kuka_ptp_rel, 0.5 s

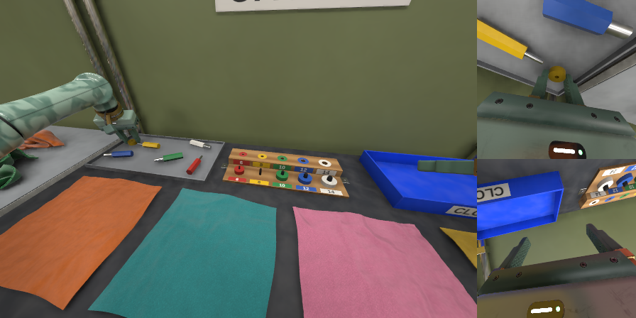R joints 135 73 -94 119 -116 59 -162, 645 -274 130, 74 34 -58, -37 93 8, 110. L joints 126 68 -94 65 111 -96 55, 654 603 21, 30 17 -94, -49 87 0, 31. Torso joints 77. Base. Head 20 36. Camera 286 30 318, 76 28 -58, 34 -94 0

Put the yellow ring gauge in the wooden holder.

L: PTP_REL {A1 3.76, A2 -1.20, A3 1.52, A4 -0.59, A5 2.43, A6 -6.82, A7 2.29}
L: GRIP(0.0)
